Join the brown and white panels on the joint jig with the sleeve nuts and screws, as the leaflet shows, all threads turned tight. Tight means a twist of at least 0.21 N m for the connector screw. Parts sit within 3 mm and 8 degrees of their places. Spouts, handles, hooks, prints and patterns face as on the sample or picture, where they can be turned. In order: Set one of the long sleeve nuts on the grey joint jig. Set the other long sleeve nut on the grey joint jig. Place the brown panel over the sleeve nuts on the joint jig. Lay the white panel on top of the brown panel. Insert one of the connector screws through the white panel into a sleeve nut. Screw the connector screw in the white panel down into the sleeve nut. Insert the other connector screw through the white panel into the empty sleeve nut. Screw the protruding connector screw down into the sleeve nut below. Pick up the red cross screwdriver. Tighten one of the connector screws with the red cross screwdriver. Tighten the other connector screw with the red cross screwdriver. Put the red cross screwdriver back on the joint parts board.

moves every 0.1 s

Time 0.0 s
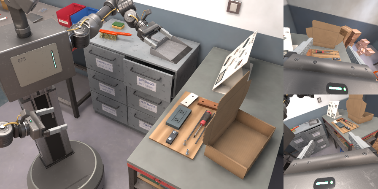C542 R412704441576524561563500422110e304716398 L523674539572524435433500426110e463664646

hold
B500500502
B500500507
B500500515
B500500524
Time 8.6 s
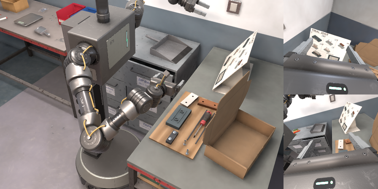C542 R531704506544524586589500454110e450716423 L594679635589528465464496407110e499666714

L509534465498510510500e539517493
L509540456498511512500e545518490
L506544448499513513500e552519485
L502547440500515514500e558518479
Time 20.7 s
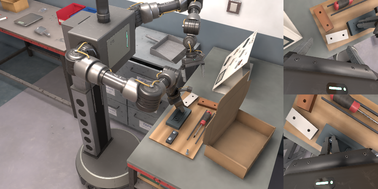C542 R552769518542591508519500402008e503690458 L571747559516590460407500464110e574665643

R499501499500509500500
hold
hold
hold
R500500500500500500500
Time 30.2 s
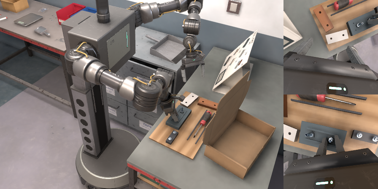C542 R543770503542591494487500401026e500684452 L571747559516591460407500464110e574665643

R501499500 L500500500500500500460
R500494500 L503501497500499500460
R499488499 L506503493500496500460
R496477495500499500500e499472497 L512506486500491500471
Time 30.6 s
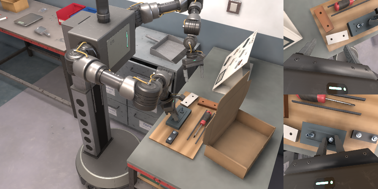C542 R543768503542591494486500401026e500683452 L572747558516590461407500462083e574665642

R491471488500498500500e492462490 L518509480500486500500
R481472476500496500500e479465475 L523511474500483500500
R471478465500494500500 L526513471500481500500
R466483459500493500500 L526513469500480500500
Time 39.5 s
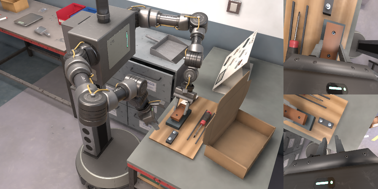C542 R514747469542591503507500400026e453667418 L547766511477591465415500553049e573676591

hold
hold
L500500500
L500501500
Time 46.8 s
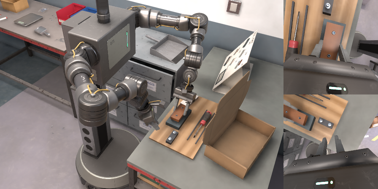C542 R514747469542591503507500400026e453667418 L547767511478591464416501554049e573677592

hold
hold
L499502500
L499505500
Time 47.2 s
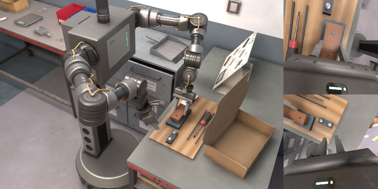C542 R514747469542591503507500400026e453667418 L547767511479591463416502554049e573677592

L499507500500500501500
L499509500
L499512500
L499514500
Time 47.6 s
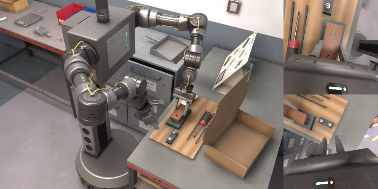C542 R513747469542591503507500400026e453667417 L547767511479591464416502554049e573678591

L501501499500500500500
L500500500
hold
L500501500499500501500
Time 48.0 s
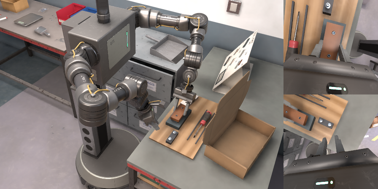C542 R514747469542591503507500400026e453667418 L547767511479591464416502554049e573677591

hold
hold
hold
L499503500
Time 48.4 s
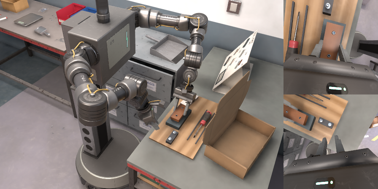C542 R514747469542591503507500400026e453667418 L547767511478591464416501554049e573678592

L499505500
L499508500499500501500
L499510501
L499513501499500502500
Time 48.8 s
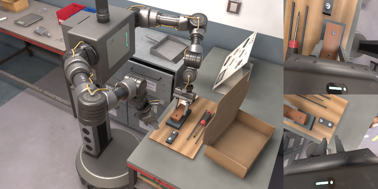C542 R513747469542591503507500400026e453667417 L547767511479590463416502554049e573678592

L499515501
L501501500500500500500
hold
hold
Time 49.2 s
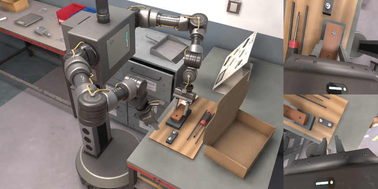C542 R514747468542591503507500400026e453667418 L547767511478590463416502554049e573678592

L500501500
L500501500500500500500
hold
L499502500
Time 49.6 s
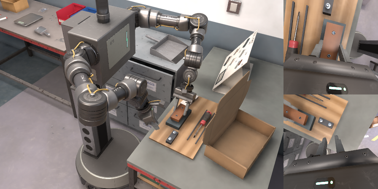C542 R514747469542591503507500400026e453667418 L547767511478590463416502554049e573678592

L499504500
L499506500500500501500
L499509500
L499511501
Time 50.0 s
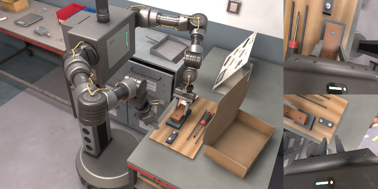C542 R514747469542591503507500400026e453667418 L547767511478591463415501553049e573678592

L499513501499500502500
L501501499500500500500
L500501500
hold
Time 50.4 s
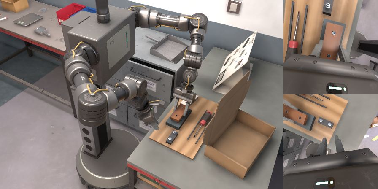C542 R514747469542591503507500400026e453667418 L547767511479591464415501553049e573678591

L500501500
hold
hold
L499500500
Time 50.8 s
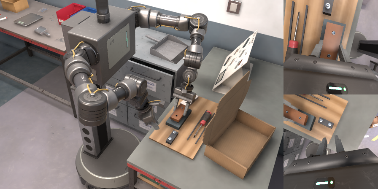C542 R514747469542591503507500400026e453667418 L547767511479591463416502553049e573678592

hold
hold
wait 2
L499500500
hold
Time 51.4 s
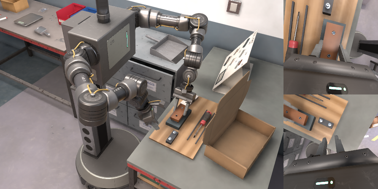C542 R514747469542591503507500400026e453667418 L547767511479591464416502554049e573678592

hold
hold
L499501500
L499503500
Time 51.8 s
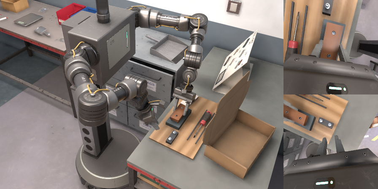C542 R514747469542591503507500400026e453667418 L546767511479591464416502554049e573678591

L500505500499500501500
L500507501
L500500500500500500500
hold
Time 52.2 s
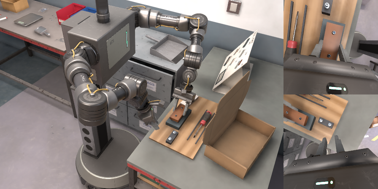C542 R514747469542591503507500400026e453667418 L546767511478590463416501554049e573679592

hold
hold
hold
hold
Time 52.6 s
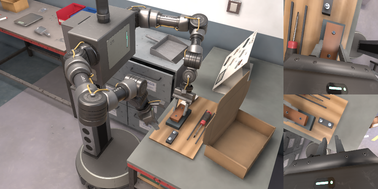C542 R514747469542591503507500400026e453667418 L546767511478591463416502554049e573678591

hold
hold
hold
hold
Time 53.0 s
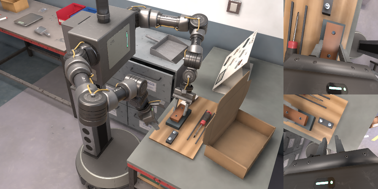C542 R514747469542591503507500400026e453667418 L546767511478591463416501554049e573678591

hold
L501500501
L502501501
hold
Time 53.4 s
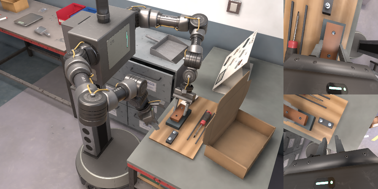C542 R514747469542591503507500400026e453667418 L547767511478591463416501554049e573678592

L500502500
L500504500499500501500
L500506500
L501508501499500502500
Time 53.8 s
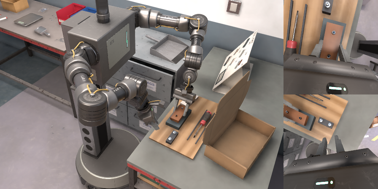C542 R514747469542591503507500400026e453667418 L547769511478590463416501554049e573679592

L501505500
hold
hold
L500501500500500500519
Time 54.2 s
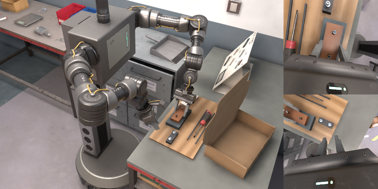C542 R514747469542591503507500400026e453667418 L547770511477590462416501554049e573681593

hold
hold
hold
L499497500
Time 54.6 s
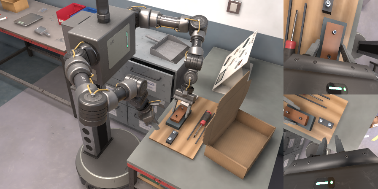C542 R514747469542591503507500400026e453667418 L547770511476589462416500554068e573681593

L499492500
L501485503
L506478511500501500500
L512478523501502500500
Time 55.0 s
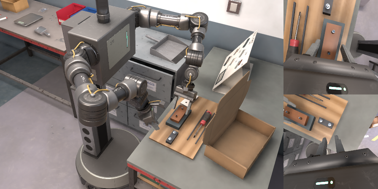C542 R514747468542591503507500400026e453667418 L548764513476590462416500554068e574678595

L519487537501504500500
L524498547501505500500
L527503552501505500500
L527504552501505499500
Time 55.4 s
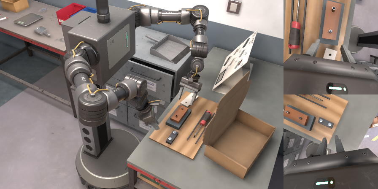C542 R514747469542591503507500400026e453667417 L557762531474590465419500559068e577674610

L526505549501505499500e502495540
L521507542501505500500e501496533
L515512528501504500500
L508517516501503500500
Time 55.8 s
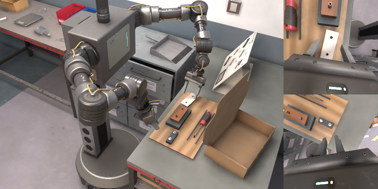C542 R514747469542591503507500400026e453667417 L565766545473590467423500564068e577673623

L503517507
L501511502500501500500
L500505500
hold
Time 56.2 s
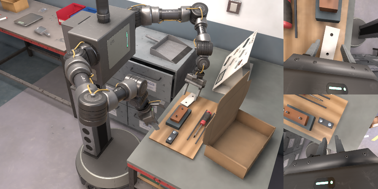C542 R514747469542591503507500400026e453667417 L565770546472591468424500565068e578676623

hold
hold
L500504499
L500507499500501499500
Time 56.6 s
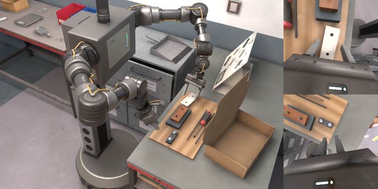C542 R514747469542591503507500400026e453667417 L565771546472591468424500565068e578676623

L500513499
L501515499
L501515500
L500511500
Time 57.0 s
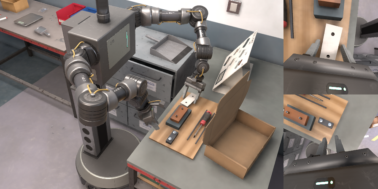C542 R514747469542591503507500400026e453667417 L565776545473591468424500566068e578680621

L500506500
hold
hold
L500502500500500500470
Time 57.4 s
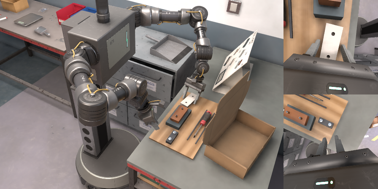C542 R514747469542591503507500400026e453667418 L565776545473591468425500566068e578680621

hold
hold
hold
hold
hold
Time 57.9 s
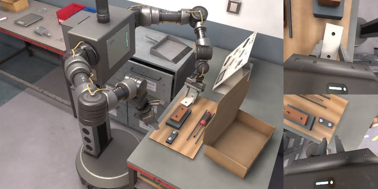C542 R514747469542591503507500400026e453667418 L565776546472591468425500566049e578680621

hold
hold
L500495499499499499500
L501486499498499498500
L500468498497498496500
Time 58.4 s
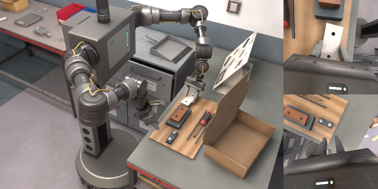C542 R514747469542591503507500400026e453667417 L566774545474591467424502565049e578679622

L498456495496497495500
L489455481495496493500
L480464466495495492500e499479484
L472479452495495492500e499488464
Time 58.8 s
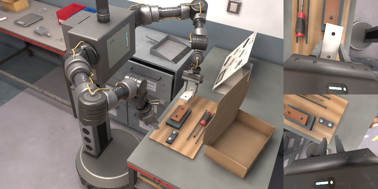C542 R514747469542591503507500400026e453667417 L561758537485590460421513560049e577671623

L469490447495495493500e497495452
L467497445494496494500e495502447
L468498449494496494500
L473503458495497494500
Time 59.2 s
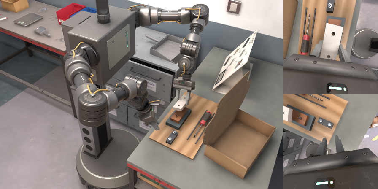C542 R514747469542591503507500400026e453667418 L549757517495588453419524554049e576670604

L481507470497498496500
L490511483498499498500
L497511493499499499500
L500509500
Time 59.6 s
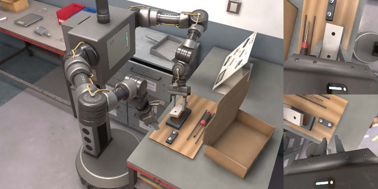C542 R514747468542591503507500400026e453667418 L545761510498587451419528552049e574674594

hold
L500502501
hold
L500501500
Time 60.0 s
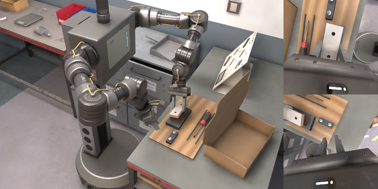C542 R514747469542591503507500400026e453667418 L545762511498587451419528552049e574675594

hold
hold
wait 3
L501501500
L502501500500500501500
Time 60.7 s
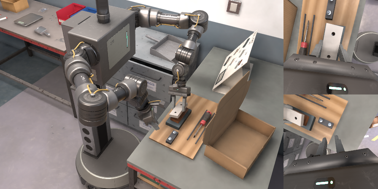C542 R514747469542591503507500400026e453667418 L545762511498587451419528552049e574675594

L502502500
L502502500
L502502499
L502502499
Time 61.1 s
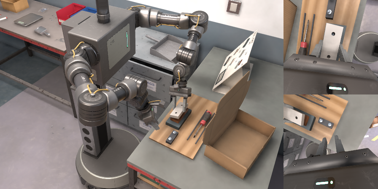C542 R514747469542591503507500400026e453667418 L546763511498587451419527552049e574676594

L501502499502500502500
L500503500503500505500
L500503500505500508500
L500503500506500510500
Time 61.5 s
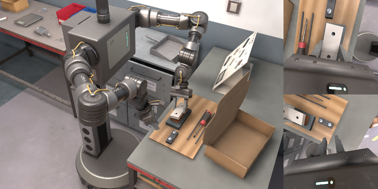C542 R514747469542591503507500400026e453667418 L546764510494588454418522553049e574676594

L500503500507500511500
L500503500507500511500
L500504500506500509500
L500504500505500507500
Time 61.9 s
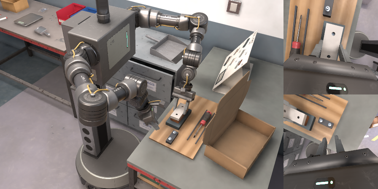C542 R514747469542591503507500400026e453667418 L547765510480591463416504554049e573677592

L500502500503500504500
L500501500501500502500
hold
hold
L500501500500500500519
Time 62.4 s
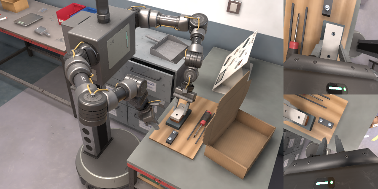C542 R514747469542591503507500400026e453667418 L547766510477591465416500554049e573678591

hold
hold
hold
hold
hold
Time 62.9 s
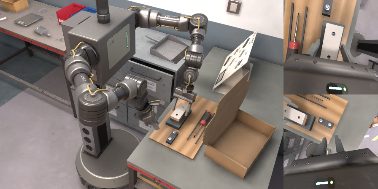C542 R514747469542591503507500400026e453667418 L547766510477591465416499554068e573678591

R501500501500499500488 L500497501
R503501502499497501500 L500491500
R507502504498493502500 L502482504500498500500
R512504507497488504500 L505474511500494500500
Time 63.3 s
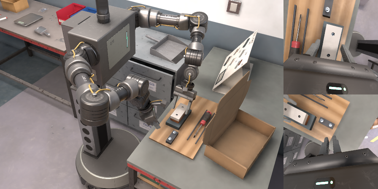C542 R515748469540591504513499401014e454667418 L547762511477591465415500553068e573676592

R517506509496485505500 L510474521500488500500
R520507512496482506500 L515480530500483500500e508484537
R521507512495481506500 L518488536500480500500
R521507512495480506500 L519491538500479500500
